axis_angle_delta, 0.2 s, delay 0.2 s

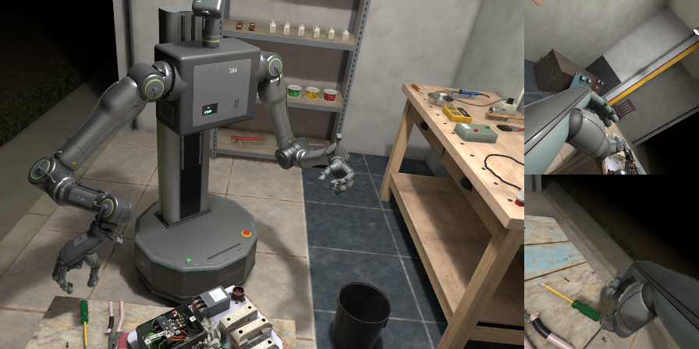R 394 -660 92, 7 -5 -100, -29 -96 3, 37, tips 18 29 148, 28 83 149, 7 83 149, -12 48 79, -26 46 71. L 603 121 295, 9 -100 0, -100 -9 3, 31, tips 18 -31 149, 28 -80 149, 8 -80 149, -12 -48 78, -25 -46 71. Camera 1314 -893 1015, -61 60 -51, 65 75 10

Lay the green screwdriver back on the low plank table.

done
